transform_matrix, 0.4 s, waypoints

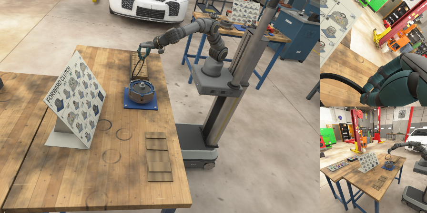R 595 240 1129, 19 -11 -98, 87 -43 22, 0, tips 12 31 105, 17 43 104, 3 43 105. Base. Camera 687 1273 1660, -19 -75 -63, -98 10 17
matrix: 0.447 0.873 0.193 0.595 0.894 -0.435 -0.106 0.240 -0.008 0.220 -0.976 1.129; gripper: 0.000; thumb: 0.012 0.031 0.105; index: 0.017 0.043 0.104; middle: 0.003 0.043 0.105
base: 0.000 0.000 0.000

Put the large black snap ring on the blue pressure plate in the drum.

matrix: 0.420 0.870 0.258 0.596 0.907 -0.400 -0.131 0.250 -0.011 0.289 -0.957 1.107; thumb: 0.013 0.037 0.103; index: 0.017 0.038 0.102; middle: 0.003 0.041 0.104
